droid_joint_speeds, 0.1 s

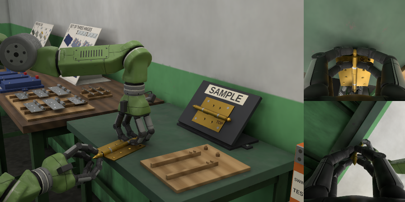R joints -38 -45 5 99 24 38 -74, 353 -79 -4, 93 36 -5, -18 56 81, 0, tips 18 -6 146, 18 7 146, -18 13 147, -18 -12 147. L joints -29 4 64 25 142 117 -83, 498 -45 1, -4 -1 -100, 29 -96 0, 5, tips 18 11 130, 18 -10 130, -18 -10 130, -18 13 131. Torso joints 730. Base. Camera 25 -913 415, 50 82 -28, 85 -53 0

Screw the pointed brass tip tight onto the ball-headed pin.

[0.03, 0.07, -0.09, 0.00, -0.30, 0.15, 2.12, 1.00, 0.000, 0.000, 0.000, 0.000, 0.000, 0.000, 0.000, 0.000, 0.000, 0.000, 0.000, 0.000, 0.00, 0.00, 0.00, 0.00, 0.00, 0.00, 0.00, 1.00, 0.000, 0.000, 0.000, 0.000, 0.000, 0.000, 0.000, 0.000, 0.000, 0.000, 0.000, 0.000, 0.000, 0.000, 0.000, 0.00]
